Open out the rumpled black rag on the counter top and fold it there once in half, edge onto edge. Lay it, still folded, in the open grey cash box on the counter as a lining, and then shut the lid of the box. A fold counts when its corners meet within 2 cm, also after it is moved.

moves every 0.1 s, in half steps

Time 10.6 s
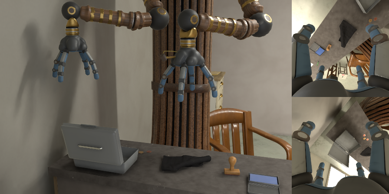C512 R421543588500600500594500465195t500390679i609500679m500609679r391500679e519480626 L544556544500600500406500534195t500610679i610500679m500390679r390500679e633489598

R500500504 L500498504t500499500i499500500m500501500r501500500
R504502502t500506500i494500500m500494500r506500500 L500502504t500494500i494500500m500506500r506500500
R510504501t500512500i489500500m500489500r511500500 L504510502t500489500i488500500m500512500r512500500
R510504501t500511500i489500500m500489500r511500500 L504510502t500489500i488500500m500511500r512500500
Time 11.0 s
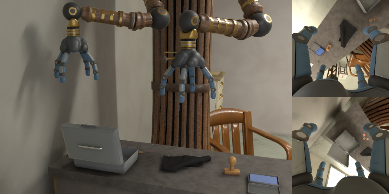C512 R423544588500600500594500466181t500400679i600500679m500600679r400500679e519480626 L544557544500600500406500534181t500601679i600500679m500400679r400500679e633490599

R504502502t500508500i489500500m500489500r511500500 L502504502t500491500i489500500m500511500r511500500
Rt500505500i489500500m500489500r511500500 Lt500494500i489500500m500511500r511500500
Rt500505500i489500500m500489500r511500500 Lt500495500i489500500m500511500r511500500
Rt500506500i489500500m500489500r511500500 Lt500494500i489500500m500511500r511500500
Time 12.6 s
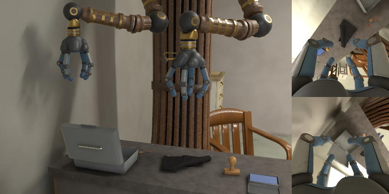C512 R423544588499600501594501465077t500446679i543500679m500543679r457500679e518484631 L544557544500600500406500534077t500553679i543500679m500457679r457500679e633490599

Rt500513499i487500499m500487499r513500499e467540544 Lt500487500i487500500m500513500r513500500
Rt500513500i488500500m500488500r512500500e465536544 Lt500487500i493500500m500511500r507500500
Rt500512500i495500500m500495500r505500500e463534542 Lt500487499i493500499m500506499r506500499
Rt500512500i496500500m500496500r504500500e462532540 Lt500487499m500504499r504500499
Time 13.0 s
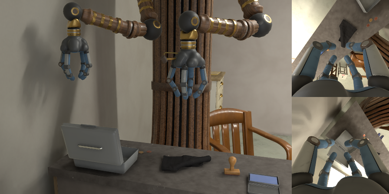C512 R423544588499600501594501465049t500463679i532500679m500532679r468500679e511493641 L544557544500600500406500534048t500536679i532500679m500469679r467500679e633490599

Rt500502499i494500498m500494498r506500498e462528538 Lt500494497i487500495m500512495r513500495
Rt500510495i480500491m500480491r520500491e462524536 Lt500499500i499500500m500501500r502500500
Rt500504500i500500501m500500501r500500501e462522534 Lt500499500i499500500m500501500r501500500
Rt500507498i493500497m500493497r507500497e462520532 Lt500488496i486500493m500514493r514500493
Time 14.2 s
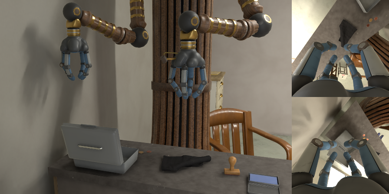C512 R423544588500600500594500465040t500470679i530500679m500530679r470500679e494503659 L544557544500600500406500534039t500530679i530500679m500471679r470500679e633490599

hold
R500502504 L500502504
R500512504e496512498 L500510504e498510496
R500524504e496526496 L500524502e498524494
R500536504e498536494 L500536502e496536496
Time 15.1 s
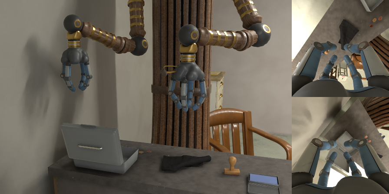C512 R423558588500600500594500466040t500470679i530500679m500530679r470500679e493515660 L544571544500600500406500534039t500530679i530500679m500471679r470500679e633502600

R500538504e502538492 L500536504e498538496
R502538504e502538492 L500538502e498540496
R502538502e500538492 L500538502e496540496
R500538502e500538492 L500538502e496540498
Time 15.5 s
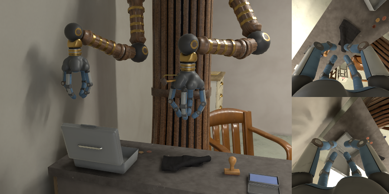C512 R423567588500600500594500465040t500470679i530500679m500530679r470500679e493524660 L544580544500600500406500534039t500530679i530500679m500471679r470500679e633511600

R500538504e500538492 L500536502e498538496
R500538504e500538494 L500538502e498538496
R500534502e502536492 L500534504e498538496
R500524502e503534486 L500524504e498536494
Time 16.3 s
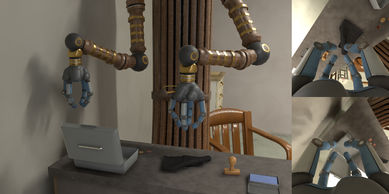C512 R423576588500600500594500465040t500470679i530500679m500530679r470500679e493535659 L544590544500600500406500534039t500530679i530500679m500471679r470500679e633522599

hold
R502500502
R516504499500502500500 L502502502500506500500
R532510496500506500500 L504502502500512500500
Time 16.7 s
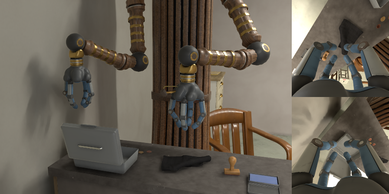C512 R425577587500600500593500464040t500470679i530500679m500530679r470500679e493536660 L544590544500600500407500537039t500530679i530500679m500471679r470500679e633522599

R557518491500510500500 L506504502500520500500
R579526487500512500500e512510537 L508508502500526500500
R591528483500514500500e512508537 L510508501500530500500
R595530482500516498500e506508534 L512508499500534500500
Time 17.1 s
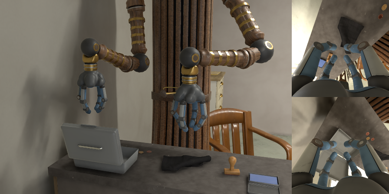C512 R443583583499600500589501455040t500470679i530500679m500530679r470500679e495538669 L546592544500600500417500556039t500530679i530500679m500471679r470500679e636519596

R595532482500516498500e502506530 L510510501500536500500
R595532482498516498500e505504524 L510510501500534500500
R595530484498516498500 L510508501500534500500
R595530484500516498500 L510508501500534502500
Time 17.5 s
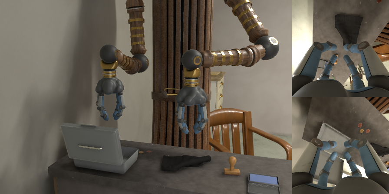C512 R464590579499600500583501444040t500470679i530500679m500530679r470500679e494539677 L549594544500600500435500576039t500530679i530500679m500471679r470500679e640515592

R595530484500516498500 L510508501500534502500e515476479
R597530482500516498500 L512508501500534500500e514476475
R595530482500516498500 L512510499500534500500e509478479
R595530482498514498500 L510510501500532500500e509480481
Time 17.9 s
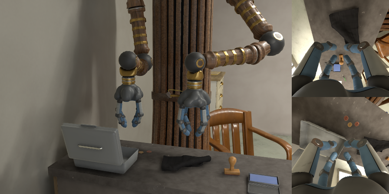C512 R486597574499600501575501434040t500470679i530500679m500530679r470500679e499539677 L551597543500600500458500591039t500530679i530500679m500471679r470500679e644510588

R595530482498514498500 L510508501500534500500
R593530483498516500500e561488484 L508508502500534500500
R593528481498516500500 L508506502500534500500
R595528482500516500500 L508508500500534500500
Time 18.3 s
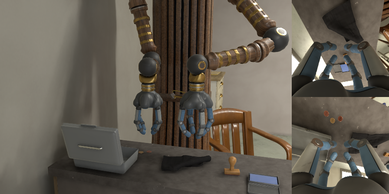C512 R507604569500600500567500425040t500470679i530500679m500530679r470500679e511537674 L554599543500600500483500599039t500530679i530500679m500471679r470500679e646506584

R589528483500516500500 L510508499500534500500
R585526485498514500500e555478479 L510508501500534500500
R565518488498510498500 L510508501500534500500
R545512493498506498500 L508510502500534500500
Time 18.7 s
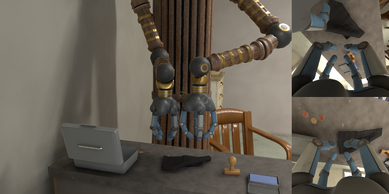C512 R524609565500600500559500419040t500470679i530500679m500530679r470500679e522532670 L556601542500600500510500600039t500530679i530500679m500471679r470500679e648501581

R518506499498504500500 L508508500500534500500
R504500502 L508506500500534500500e503476478
L510508501500532500500e503476478
L510508501500532500500
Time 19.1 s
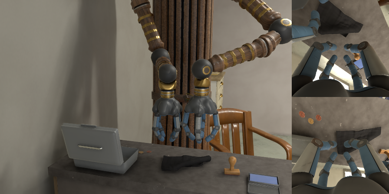C512 R525610565500600500558500419040t500470679i530500679m500530679r470500679e524532670 L558604542500600500535500594039t500530679i530500679m500471679r470500679e649496577

L510508503500534500500
L510508501500534500500
L510508501500534500500
L510508501500534500500
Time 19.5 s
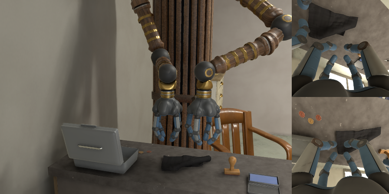C512 R525610565500600500558500419040t500470679i530500679m500530679r470500679e524532670 L561606541500600500559500581039t500530679i530500679m500471679r470500679e650493574

L510508501500534500500
L510508501500534500500e497478482
L510508501500534500500e495478480
L508508502500534500500
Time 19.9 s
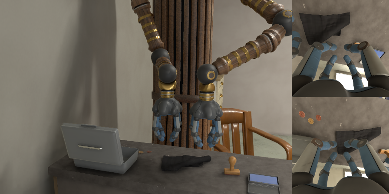C512 R525610565500600500558500419040t500470679i530500679m500530679r470500679e523532670 L563608541500600500576500565039t500530679i530500679m500471679r470500679e650488571

L508508500500532500500
L510508501500530500500
L508504500500522500500
L504500502500514500500
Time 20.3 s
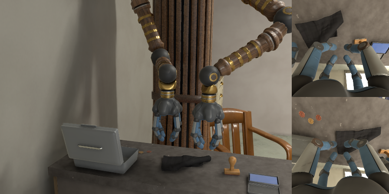C512 R525610565500600500558500419040t500470679i530500679m500530679r470500679e523532670 L565610540500600500589500545039t500530679i530500679m500471679r470500679e650485568

L500500504500508500500
hold
hold
R502512508500498500500 L498512504498500498500
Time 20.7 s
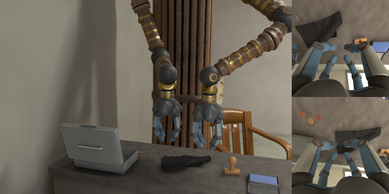C512 R525610565500600500558500419040t500470679i530500679m500530679r470500679e523532670 L565610540500600500590500543039t500530679i530500679m500471679r470500679e649485568

R503530512500494500500 L498530508496500498500
R505550518500490500500 L495550514494500498500
R507564524500488500500 L495564512492500496500e469536510
R505564522500490500500 L495562512492500496500e467534508
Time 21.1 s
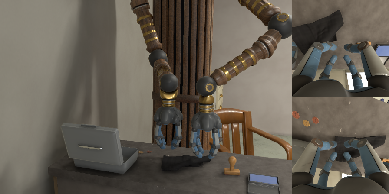C512 R527623569499600500564501423040t500470679i530500679m500530679r470500679e520533671 L564623542503600496590499543039t500530679i530500679m500471679r470500679e645491570

R505554514500492498500 L497552510e473530510
R504546508 L500542506e479526511
R502538506498498500500 L500536504498500500500e481522509
R500532506 L500532504e482518505
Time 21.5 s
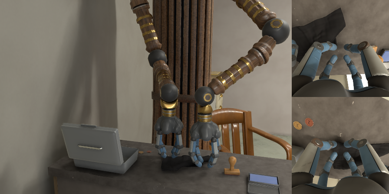C512 R528633570500600500567500425040t500470679i530500679m500530679r470500679e519533671 L564632543503600494590500543039t500530679i530500679m500471679r470500679e640497572

R500526504 L498526504
R500514504 L498512502
L500502502
R498500504
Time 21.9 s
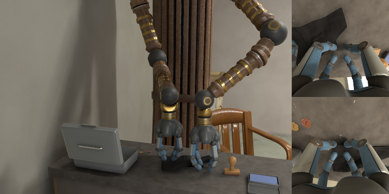C512 R528635570500600500567500425039t500470679i530500679m500529678r471500678e519533670 L564635543503600494590500543039t500530679i529500678m500471679r470500679e638498573

hold
Li501500501
Rr499500501
Rm500501501 L500500502
R498502504 L500502502
hold
Li502500501
Rr498500501 L500502500
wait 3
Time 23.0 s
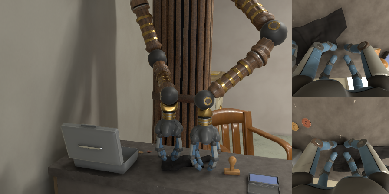C512 R528635570500600500567500425039t500470679i530500679m500529679r471500679e519533670 L564635543503600494590500543039t500530679i529500678m500471679r470500679e638498573

Rt500505500i495500500m500495500r504500500 L500502502
Li502501502
R500500504t500505500i495500500m500495500r505500500
Rt500505500i495500500m500495500r504500500 Li503501502
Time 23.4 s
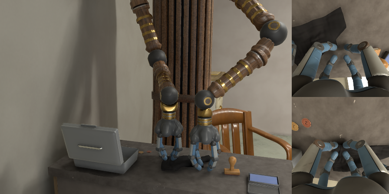C512 R528635570500600500567500425029t500476679i525500679m500524679r475500679e519533670 L564635543503600494590500543039t500530679i529500679m500471679r470500679e638498573

Rt500505500i495500500m500495500r504500500
Rt500505500i495500500m500495500r504500500
R498502504t500505500i494500500m500495500r504500501
Rt500505500i494500500m500495500r504500501 L500502502i504500502
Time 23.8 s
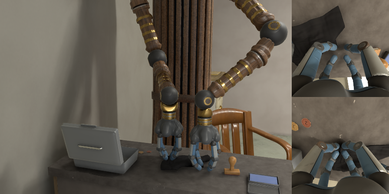C512 R528635570500600500567500425017t500482679i519500680m500519679r480500679e519533670 L564635543503600494590500543039t500530679i529500679m500471679r470500679e638498573

Rt500505500i494500499m500495500r505500500
R498502504t500506500i493501499m500494500r506500500
Rt500506500i494501500m500494500r506500500
R498502504t500506499i494501499m500498499r506500499
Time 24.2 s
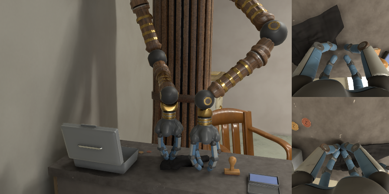C512 R528635570500600499567500425010t500486681i515499681m500516681r484500680e519533670 L564635543503600494590500543039t500530679i529500679m500471679r470500679e638498573

R498502504t500504499i492501499r502500499
Rt500509495i488500494m500488494r511500494 Li505500502
Rt500521487i471500481m500470482r528499482
Rt500531478i458500465m500456467r542499467
Rt500534474i454500459m501453461r546499461
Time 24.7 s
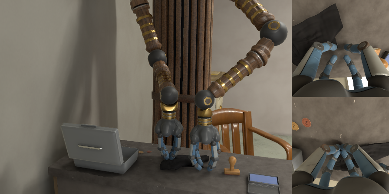C512 R528635570500600500567500425005t500489680i511499680m499514679r486501679e519533670 L564635543503600494590500543039t500530679i529500679m500471679r470500679e638498573

hold
hold
L500500502
L500502502
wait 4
R500502504
hold
R498502504
hold
hold
R495498516
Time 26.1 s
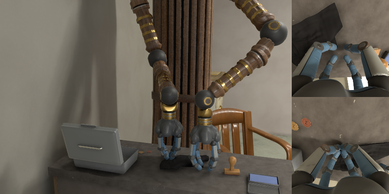C512 R528635570500600500567500425005t500489679i511499680m499514679r486501679e519533670 L564635543503600494590500543039t500530679i530500679m500471679r470500679e638498573

R492492528 Li504500501
R488492535500504500500i456502461e462516528
R488494539502508500500i459502463e446518529
R488496539502510498500e438518524 Li504500502
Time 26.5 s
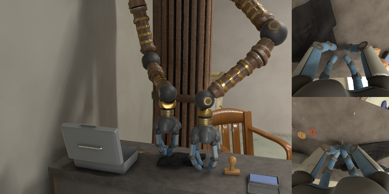C512 R526634578499600500563500423004t500489679i509498678m500513679r487500679e510537677 L564635543503600494590500543039t500530679i530500678m500471679r470500679e638498573

R488498537500510498500e437516522
R488498535500510498500e441510517
R492498532502508498500e451506511
R495500520e476504505
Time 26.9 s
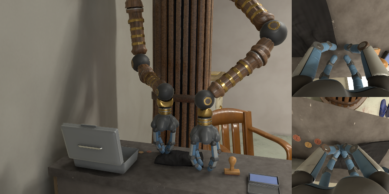C512 R524634584500600500558500419005t500489679i509498678m500514679r487500679e496540682 L564635543503600494590500543039t500530679i530500679m500471679r470500679e638498573

hold
hold
hold
Rt500532475m500455462r544500463 L500486504
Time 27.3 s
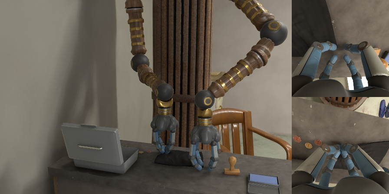C512 R524634584500600501558500419005t500489679i509498678m500514679r487500679e495540682 L564635543503600494590500543039t500530679i531500679m500471679r470500679e638499573

Rt500521484i471502476m500467475r532500475 L498470506i503500502
Rt500499495i498502493m500494492r506500492 L497454514i500500501
R500496504t500482501i518502500m500514499r486500499 L496446526500498500500i497500499
R500486502t500482501i522502502m500517501r484501501 L495454544502492500500
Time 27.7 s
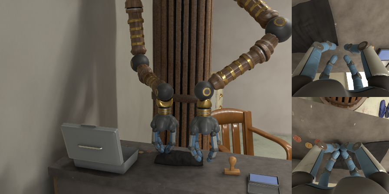C512 R524633584500600501558500419021t500478678i517499676m500519676r481500676e494540682 L564625547503600494590500544039t500530679i532500680m500471679r470500679e643495572

R498476502t500483502i522502504m500519503r482501503 L494470560504486502500e523498513
R496470498t500495500i509501502m500508502r492500502 L494484570506486502500i499500499
R494466494i501500500m500501500r499500500e502500494 L494490572506488502500
R491466487t500502500i498500500e507500490 L494494572504488502500
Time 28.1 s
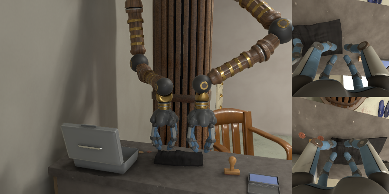C512 R523627583500600501558500419042t500469679i531500679m500531679r469500679e493540682 L563622562501600498585500553039t500530679i530500679m500471679r470500679e649496577

R487466481498502502500 L494496568504488502500
R489470481 L495496554504490502500
R491476485500500500500 L498496536502494500500
R494488494 L499498520
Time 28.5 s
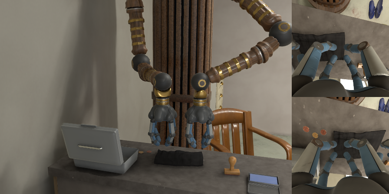C512 R521621579500600500558500418040t500470679i530500679m500530679r470500679e496540680 L562621571500600499581500558039t500530679i530500679m500471679r470500679e652499582

L498500508
hold
hold
R499508512 L497506514500498500500
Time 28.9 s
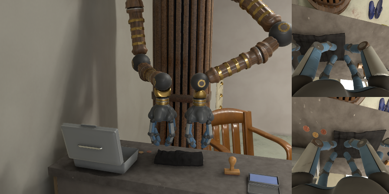C512 R521621579500600500558500418040t500470679i530500679m500530679r470500679e496540680 L562621572500600500581500559039t500530679i530500679m500471679r470500679e652500582

R499518522500496500500 L494516526
R498530528 L494528532500498500500
R498536530498496500500 L494534532502496500500
R499538524 L494538526
